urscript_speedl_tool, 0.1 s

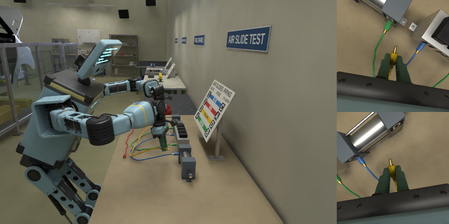R -6 505 1030, 21 98 -5, -29 2 -96, 14. L -22 506 1449, 18 98 9, 37 1 -93, 14. Base. Camera 634, 1 30 96, 100 -3 0

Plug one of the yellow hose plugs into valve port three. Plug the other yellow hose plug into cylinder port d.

speedl(in_tool([0.057, 0.047, 0.066, 0.09, -0.07, -0.41]), a=5) # right
rq_move(254) # right
speedl(in_tool([-0.042, 0.236, 0.037, -0.14, 0.03, 0.38]), a=5) # left
rq_move(255) # left
set_base([0.000, 0.000, 0.00])
